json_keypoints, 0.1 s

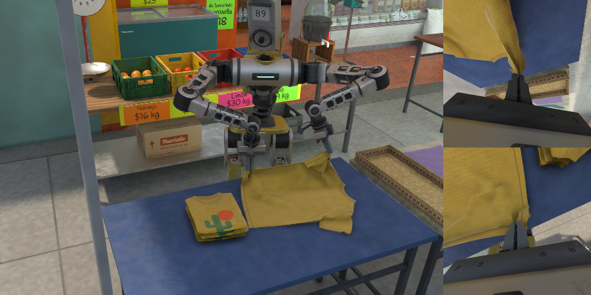R 346 -69 115, -6 -1 -100, 9 -100 0, 3. L 302 276 178, 8 44 -90, -95 32 7, 3. Base. Camera 1948 -224 1091, -88 2 -48, 1 100 2
{"right": {"points": [353.5, -68.4, 235.1, 344.8, -57.7, 115.4, 346.8, -80.5, 115.4]}, "left": {"points": [291.6, 223.3, 285.8, 290.9, 279.4, 179.0, 312.3, 272.2, 177.5]}, "base": [0.0, 0.0, 0.000]}

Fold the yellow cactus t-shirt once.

{"right": {"points": [345.1, -69.4, 220.7, 332.3, -61.0, 101.3, 334.0, -80.9, 101.4]}, "left": {"points": [283.4, 221.1, 270.9, 279.0, 277.0, 164.2, 300.4, 269.8, 161.9]}, "base": [0.2, 0.0, 0.000]}
